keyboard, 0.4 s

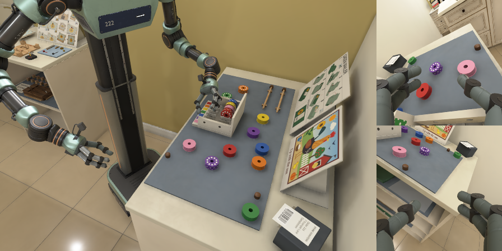R -291 657 586, 87 47 -13, 7 -37 -93, 56, tips 0 -37 145, 12 36 146, -12 37 147. L 76 636 843, -15 37 -92, -77 54 34, 55, tips 0 37 145, 12 -35 146, -12 -36 147. Base. Camera 782, 0 66 76, 100 0 0

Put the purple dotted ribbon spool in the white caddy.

L> x1 B -1 -8 -5.3
